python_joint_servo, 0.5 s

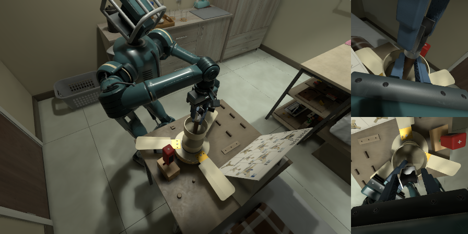R joints 125 40 -104 90 -64 99 80, 469 -202 1104, 2 0 -100, -51 -86 -1, 50. L joints 72 10 -68 87 -83 39 -27, 470 -196 1043, 4 -95 -31, -100 -4 0, 22. Torso joints 340. Base. Camera 558 -655 1607, -25 59 -77, 90 44 4
right.servo_j([2.178, 0.694, -1.807, 1.565, -1.123, 1.726, 1.389])
right.gripper.move(0.050)
left.servo_j([1.260, 0.182, -1.187, 1.519, -1.448, 0.681, -0.467])
left.gripper.move(0.022)
torso.move(0.340)
base.move(0.000, 0.000, 0.000)

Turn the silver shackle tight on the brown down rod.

right.servo_j([2.209, 0.670, -1.784, 1.505, -1.099, 1.783, 1.371])
left.servo_j([1.251, 0.182, -1.182, 1.519, -1.442, 0.676, -0.474])
left.gripper.move(0.000)
